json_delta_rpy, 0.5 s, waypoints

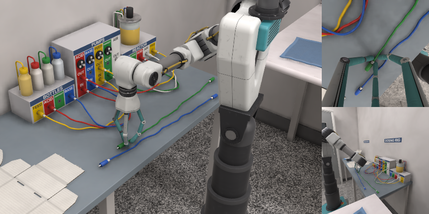R 389 -14 792, 1 0 -100, -99 14 -1, 13, tips 0 -11 200, 12 7 199, -11 7 199. Base. Camera -275 1092 1795, 37 -75 -55, -89 -46 3

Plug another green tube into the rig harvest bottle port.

{"arm": {"position": {"x": -0.8, "y": -1.0, "z": 17.9}, "rotation": {"roll": 0.2, "pitch": 0.4, "yaw": 0.7}, "grip": 0.00, "thumb": {"thumb_x": 0.0, "thumb_y": 9.1, "thumb_z": 0.3}, "index": {"index_x": -5.2, "index_y": -3.1, "index_z": 0.4}, "middle": {"middle_x": -0.2, "middle_y": 0.0, "middle_z": 0.3}}, "base": {"forward": -0.1, "left": 0.0, "turn_left": 0.0}}
